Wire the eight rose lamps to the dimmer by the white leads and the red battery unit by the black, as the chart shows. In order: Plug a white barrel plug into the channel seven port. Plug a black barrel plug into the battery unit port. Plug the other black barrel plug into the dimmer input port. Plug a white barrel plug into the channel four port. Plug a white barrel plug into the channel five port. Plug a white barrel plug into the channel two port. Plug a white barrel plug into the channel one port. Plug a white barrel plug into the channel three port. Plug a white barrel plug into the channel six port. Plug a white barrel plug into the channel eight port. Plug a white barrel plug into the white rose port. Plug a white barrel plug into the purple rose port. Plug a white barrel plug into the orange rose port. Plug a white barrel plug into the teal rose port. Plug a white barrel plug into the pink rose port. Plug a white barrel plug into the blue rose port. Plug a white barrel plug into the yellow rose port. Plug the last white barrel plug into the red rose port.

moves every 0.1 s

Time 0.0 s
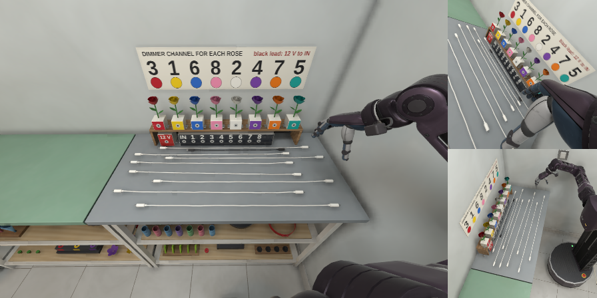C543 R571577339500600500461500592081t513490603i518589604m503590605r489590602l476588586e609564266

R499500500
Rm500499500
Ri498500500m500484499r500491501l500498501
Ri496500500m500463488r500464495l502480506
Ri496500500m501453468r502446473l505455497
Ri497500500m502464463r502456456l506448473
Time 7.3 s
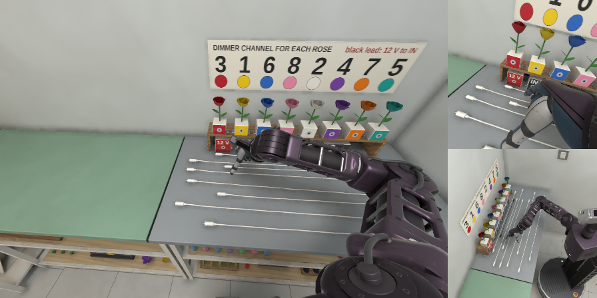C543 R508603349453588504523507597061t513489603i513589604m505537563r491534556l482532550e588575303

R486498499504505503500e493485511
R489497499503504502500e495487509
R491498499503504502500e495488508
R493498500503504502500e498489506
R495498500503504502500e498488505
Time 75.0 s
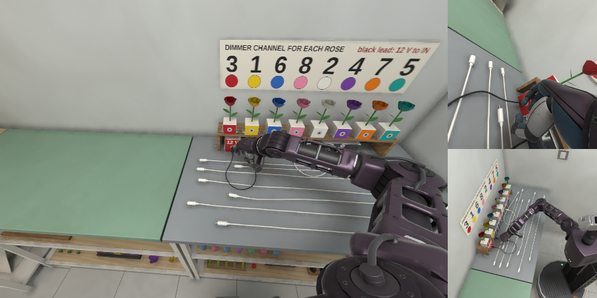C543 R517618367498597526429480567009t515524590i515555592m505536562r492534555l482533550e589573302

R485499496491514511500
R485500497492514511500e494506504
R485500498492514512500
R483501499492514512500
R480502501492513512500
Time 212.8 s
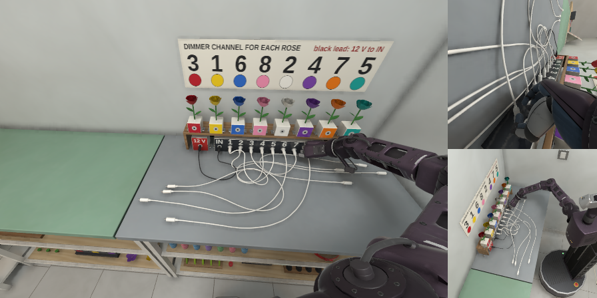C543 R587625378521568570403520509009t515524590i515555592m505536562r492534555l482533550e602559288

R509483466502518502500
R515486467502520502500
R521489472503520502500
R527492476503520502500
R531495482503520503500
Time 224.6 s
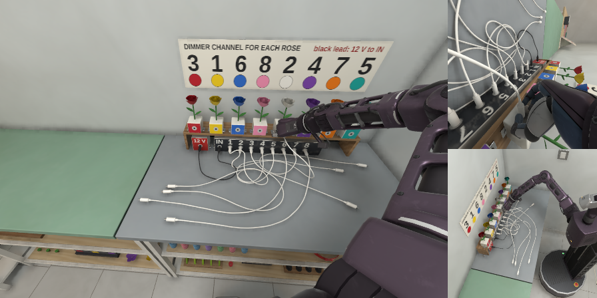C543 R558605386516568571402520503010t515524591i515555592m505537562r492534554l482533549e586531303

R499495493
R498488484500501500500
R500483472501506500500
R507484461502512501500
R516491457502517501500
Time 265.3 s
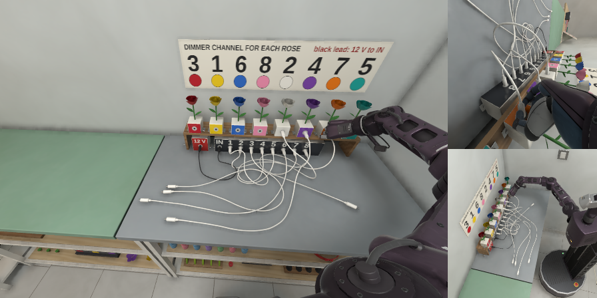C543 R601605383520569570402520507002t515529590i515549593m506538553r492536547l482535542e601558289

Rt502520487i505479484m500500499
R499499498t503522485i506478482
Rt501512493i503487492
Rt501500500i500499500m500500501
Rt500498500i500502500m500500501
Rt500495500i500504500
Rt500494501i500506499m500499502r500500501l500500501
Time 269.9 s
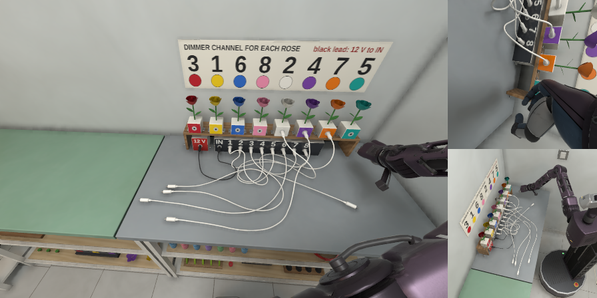C543 R628609354571565528457509590010t514524590i514555592m506536562r492534555l482533550e600526278

B503520500
B505533500
R495497499 B507546500
B509555500
B509559500
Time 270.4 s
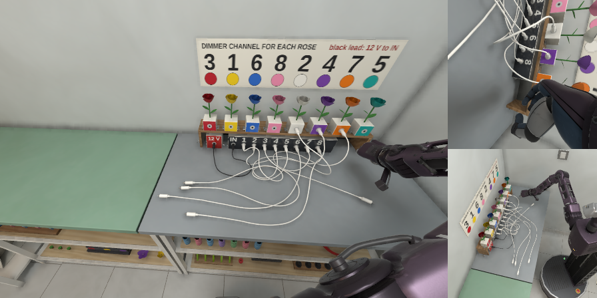C543 R627609354571565528457509590010t514524590i514555592m506536562r492534555l482533550e600526278

B509559500
B509557500
B508550500
B506541500
B504528500
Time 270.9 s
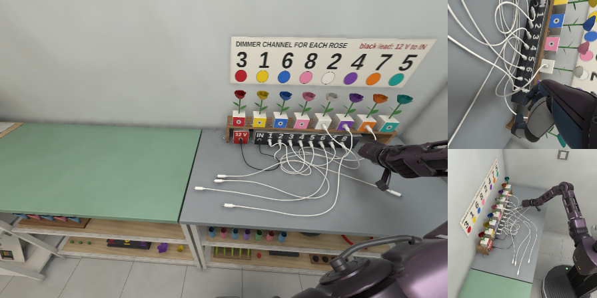C543 R628608355571564528457509590010t514524590i514555592m506536562r492534555l482533550e602526279

B502514500
hold
hold
hold
hold
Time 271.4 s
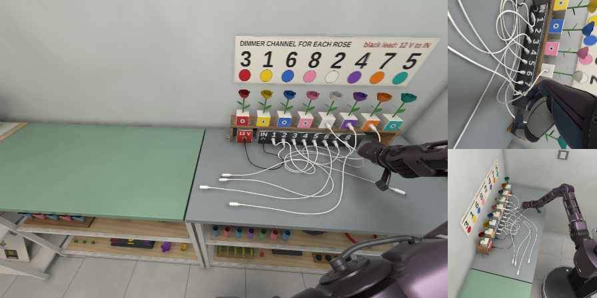C543 R628609354571565528457509590010t514524590i514555592m506536562r492534555l482533550e600526278

hold
hold
hold
hold
hold
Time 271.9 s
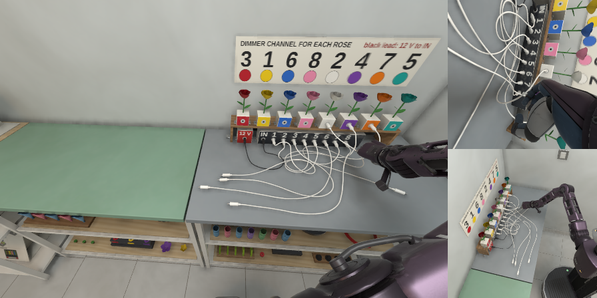C543 R628609354571565528457509590010t514524590i514555592m506536562r492534555l482533550e600526278

R507502497501507500500
R515506495502514501500
R520509494502518501500
R520509494502519501500
R520507494503519500500
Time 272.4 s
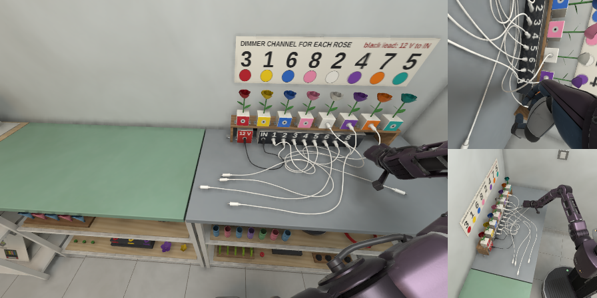C543 R634611352574565516474506596010t514524590i514555592m506536562r492534555l482533550e600528282

R520507493503519500500
R520508493502519501500
R520508493502519501500
R519509493502519500500
R519510492502519500500
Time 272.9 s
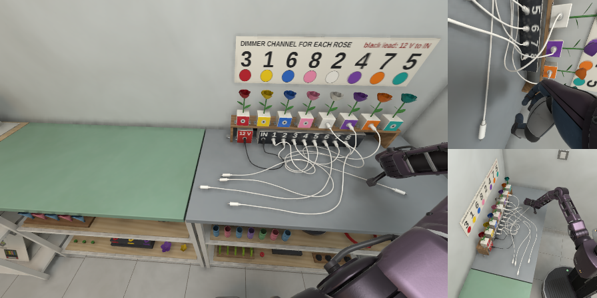C543 R646616348574566491510502599010t514524590i514555592m506536562r492534555l482533550e599534286

R518511492503518500500
R516512491503518501500
R514514490503518501500
R512515489502518501500
R508517488502519500500
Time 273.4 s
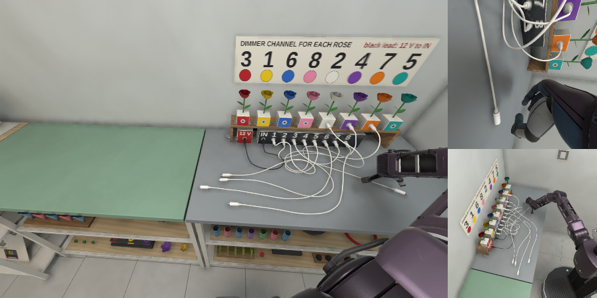C543 R653622343568568474538498593010t514524590i514555592m506536562r492534555l482533550e601545288

R505517488502518500500
R502511492502511500500
R500504496501504500500
hold
hold
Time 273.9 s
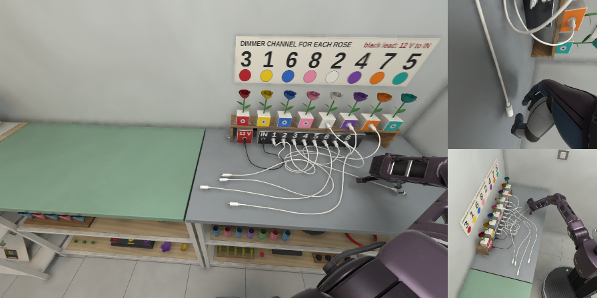C543 R655628339561569462556496583010t514524590i514555592m506536562r492534555l482533550e602552287

R499499500
R501504500
R505512500500501500500
R506518499
R504517499
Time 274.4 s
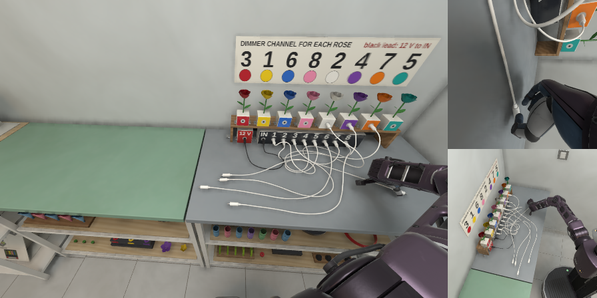C543 R657633339561570461556497582010t514524590i514555592m506536562r492534555l482533550e602558286

R501512499
hold
R499501499
hold
hold
Rt501504501i501495500
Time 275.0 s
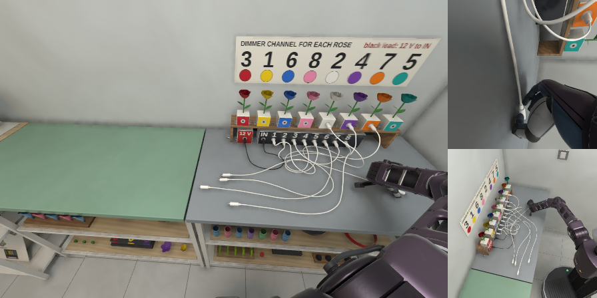C543 R658635339561569462556496583009t514524590i514555592m506536562r492534555l482533550e603562286

hold
Ri501495500
R499500499499500500500t501502500i500495500
Ri500496500
Rt501497499i500499499
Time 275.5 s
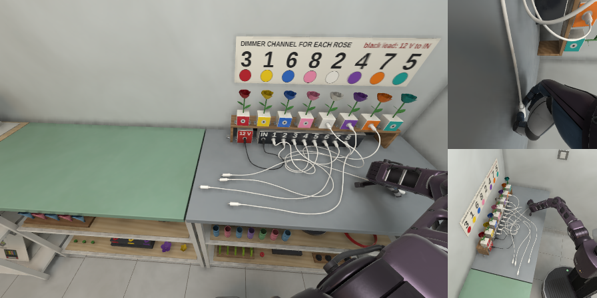C543 R658635339561569461556497583003t514528591i515550592m506536562r492534555l482533550e603562286

Rt502507496i502492495m500500499r500500499l500500499
Rt503516491i504484489m500500497r500500497l500500498
Rt503521487i504481486l501500498
R499500500i504481486m500500497l501500498
Rt504522486i505479485m500500497r500500498l501500498
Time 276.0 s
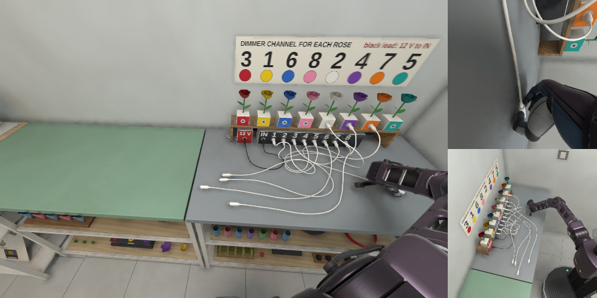C543 R658635339561569461556497583002t514528590i516549591m506536559r492534553l483533548e603562286

Rt503521487i504480486r500500498
Rt503520488m500500497r500500498l500500498
Rt503518489i504482488r500500498l500500498
Rt502516490i503484489m500500497r500500498
Rt502514492i503485491r499500498l500501498
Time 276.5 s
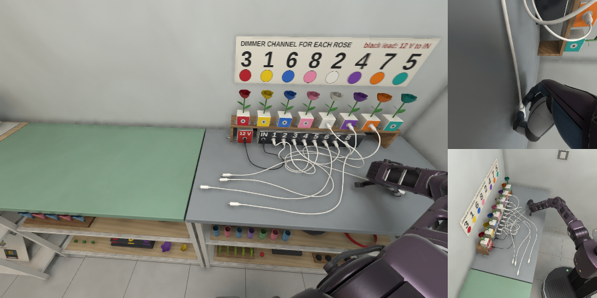C543 R658635339561569461556497583002t514528590i515549592m506536555r492533550l483533545e603562286

R499495500t502513493i503486492m500501498r499501498
R500486501500498500500t502512493i503487492
R501477504500494499500t501510495i502489494l500501499
R500474506499488499500t500505497i501494496m500501499r500501499
R497475508498484499500t500504498i501495497e495466509
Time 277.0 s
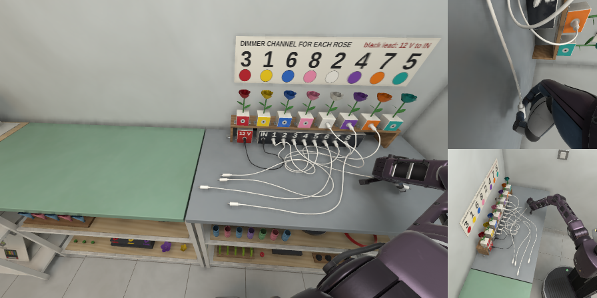C543 R658629340563569465551497586003t514528590i515549592m506537553r491534548l482534543e602553287

R492477510497482499500r500501499l500501499
R486481510497481499500t501505498r500501500
R481483509498481499500i501494497
R478486507498482499500r500501500
R476489506498482499500t501506497
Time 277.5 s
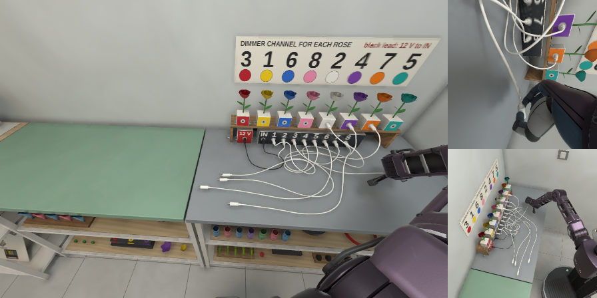C543 R652619346574566486519500598003t514527590i515548592m506538552r492536547l482535542e599538288

R475491506497482499500
R475491506497482499500
R474492506498481499500
R474492506498481499500t500507497i501493496
R474492505498481499500
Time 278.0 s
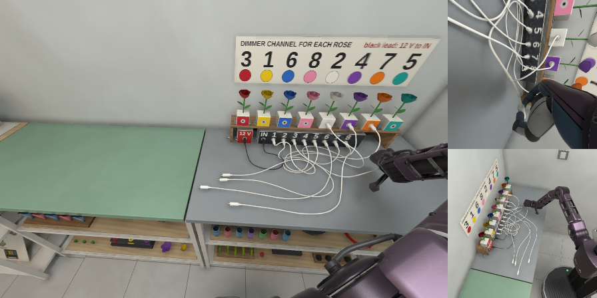C543 R639615350576564507487504599003t514528590i515548592m506538552r492536547l482535542e599531285

R475492506498482499500
R475492506497482499500t501506497
R475492506497482499500t501506498
R481493505498485499500
R489497502i501494496
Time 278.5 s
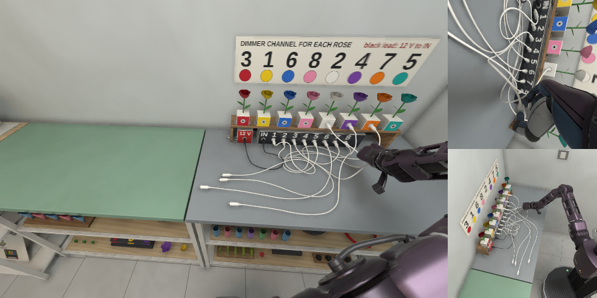C543 R628611354572563527458509590003t514527590i515548592m506538552r492536547l482535542e600527280

hold
hold
R499499500
hold
R499499500 B499495500
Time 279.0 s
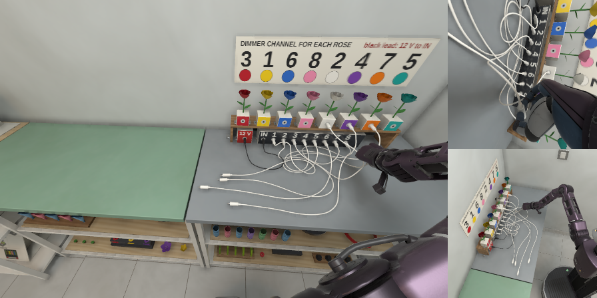C543 R627611354572563529456509589003t514528590i515548592m506538552r492536547l482535542e600527280

B497488500
B495479500
B493470500
B491463501
B489457501
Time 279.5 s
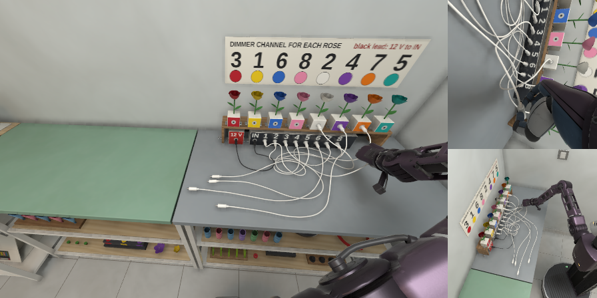C543 R628611354572563528456509590003t514528590i515548592m506538552r492536547l482535542e603527280

B488452500
B487448500
B486445501
B486445501
B487445501
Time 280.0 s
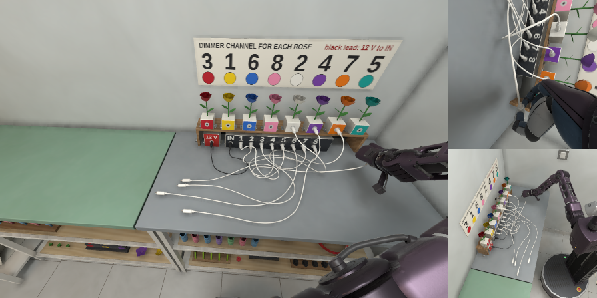C543 R627611354572564528456509590003t514528590i515548592m506538552r492536547l482535542e600527280

B487447500
B488450500
B489456501
B490462501
B492468500
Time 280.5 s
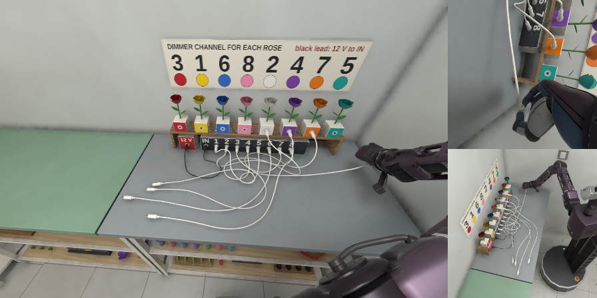C543 R627611354572564529456509589003t514528590i515548592m506538552r492536547l482535542e601527280

B494476500
B496484500
hold
hold
hold
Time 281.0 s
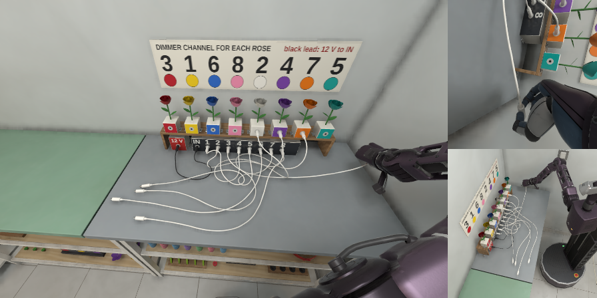C543 R627611354572564529456509589003t514528590i515548592m506538552r492536547l482535542e599527280

hold
hold
hold
hold
hold
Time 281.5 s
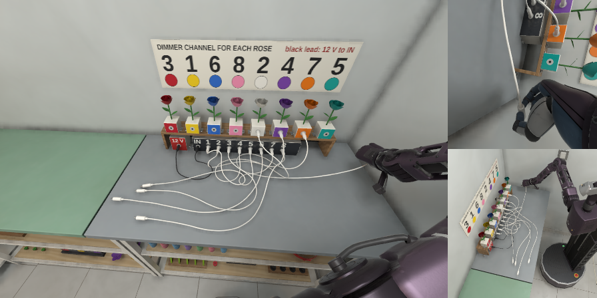C543 R627611354572564528456509590003t514528590i515548592m506538552r492536547l482535542e600527280

R489496502499492499500
R479493505498484499500
R474491506497480499500
R474491505497480499500t500507497i502493496
R474491506497480499500t500509496i502491495
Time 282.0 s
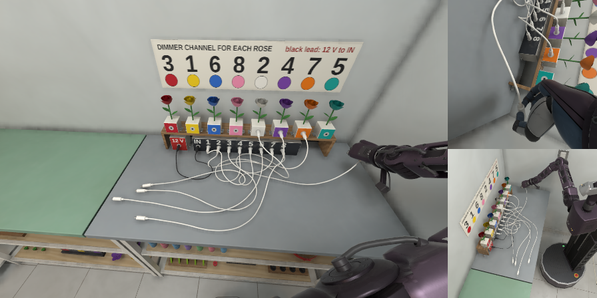C543 R618608356564564543436513576003t514528590i515548591m506538552r492536547l482535542e602527276

R474491507498479499500t500510495i502490494
R474492507498479499500t501511495i501488493
R474492507497480499500t502513494i502487492
R474492509497480499500t503514493i502486491
R475492511497479499500t503513493i501487491
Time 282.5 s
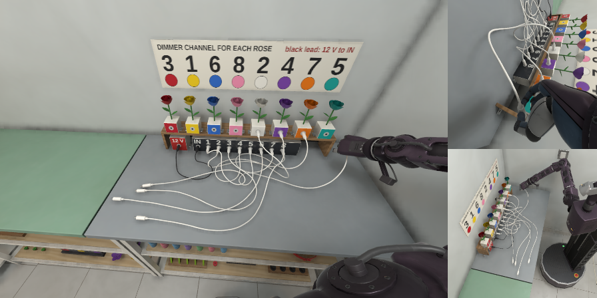C543 R605604361547565560414518549003t513528590i516548592m506538552r492536547l482535542e606533270

R477494515497479500500t503512494i502487491
R482497519497480499500t503511495i503488492
R490501523498480499500
R497505525498480499500t502510495i502489493
R502505526498485500500
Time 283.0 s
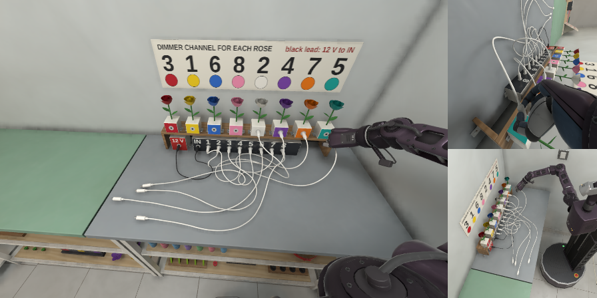C543 R598604371525567570403520515003t514528590i516548592m506538552r492536547l482535542e607547276

R502505524499490500500i502490493
R500503515499495499500t502508497i498492495
R499501505500498499500t502504499i496496497
Rt503503499
hold
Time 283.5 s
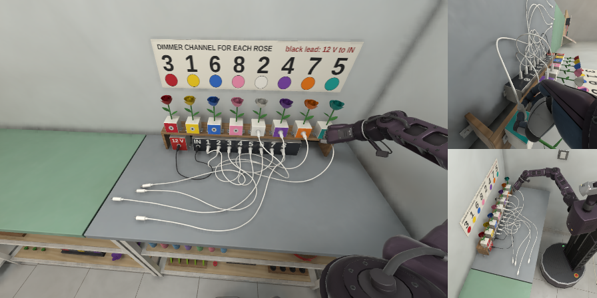C543 R599605377518568571402521505003t514528590i515548592m506538552r492536547l482535542e604553284

Ri501495497
Rt500505498
hold
R500499499t500507498i501494497
hold
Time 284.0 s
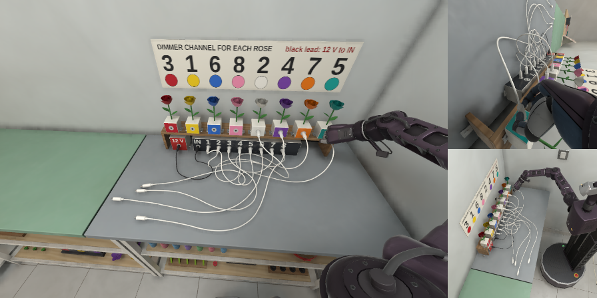C543 R599605377518568571402521505004t515527590i515548591m506538552r492536547l482535542e604553284

hold
hold
R499501500498501500500
R499502501497501500500
R499502502497501500500
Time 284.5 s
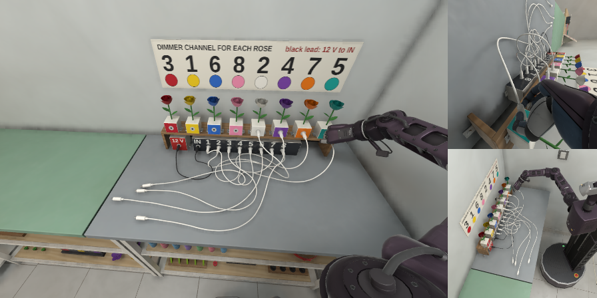C543 R599606378519570569402521505003t515528591i515548592m506538552r492536547l482535542e604553284

R499500502
R500499503
R500499503
R499499503
R498498502
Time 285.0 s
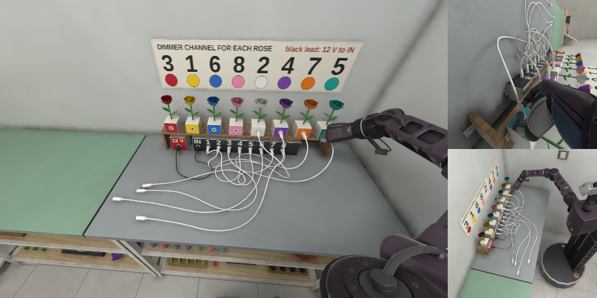C543 R599606379519571568402521506003t515528591i515548592m506538552r492536547l482535542e603555286

R498497502
R498496501
hold
hold
hold
Rt500507497i501493496m500500501l500500501
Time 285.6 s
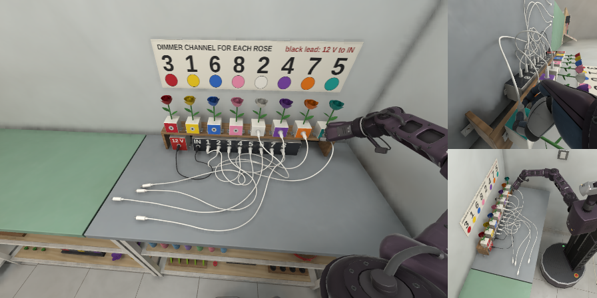C543 R599605380519571568402521506003t515528591i515548592m506538552r492536547l482535542e602555287

Rt500511495i502489494
Rt501515492i503486491
Rt501512494i502489493
R498500500
R499499503t503514493i502487491
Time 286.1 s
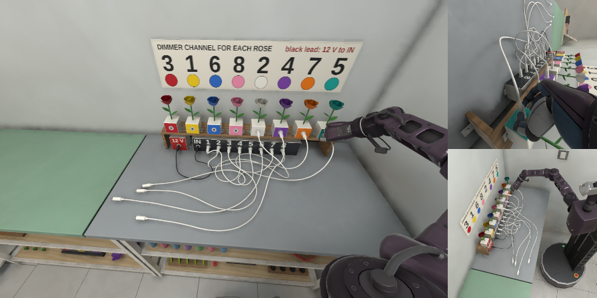C543 R599605380519571568402521506003t514528591i515548592m506538553r492536547l481535543e602555287

R500499505t503516491i504484489
R500499507t502518489i504483487
R500500508t502520487i504481486
R500500510t502522486i505479484
R501500510t502523485i505479483m500500499
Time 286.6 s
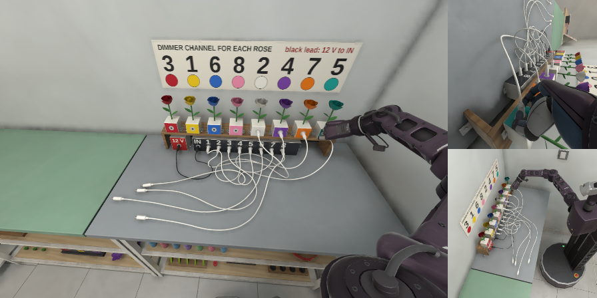C542 R599605382519571568402521505003t517528590i516548591m506538553r492536547l481535543e601557290

hold
Ri505478484
R501500506
hold
hold
hold
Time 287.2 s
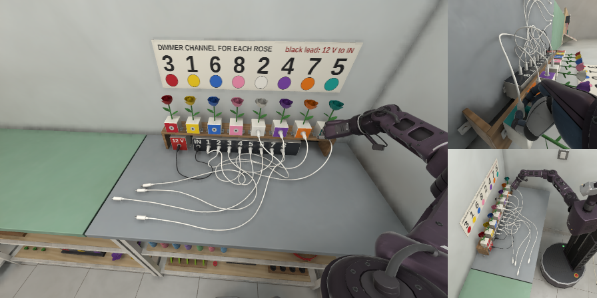C543 R599605383518571568402521505003t517528591i515548592m506538552r492536547l481535543e601557291

R500499500
R500499497
R500499496
hold
hold
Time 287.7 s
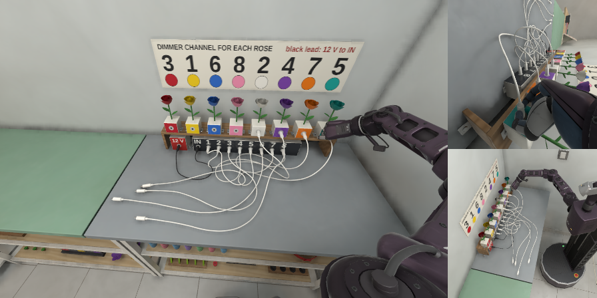C543 R599605382519570568402521505002t516528591i515548593m506538552r492536547l481535543e601556288

Rt501518488i504482487
Rt500507497i501493497
Rt500499500i500501500
Rt500496500i499503500
Rt500494500i499505499
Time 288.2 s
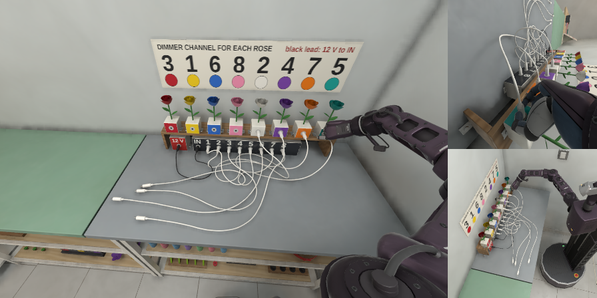C543 R599605381519571568402521506006t516526591i515551593m506538552r492536547l481535543e601556288

Rt499493500i499508499m500499504r500498502l500499503
Rt499497500i500506499m500499505r500497503
Rt499500499i500503499m500498507r500500504l501498504
Ri500500499m500499506r500500503l501499502
Ri500499500r500500502
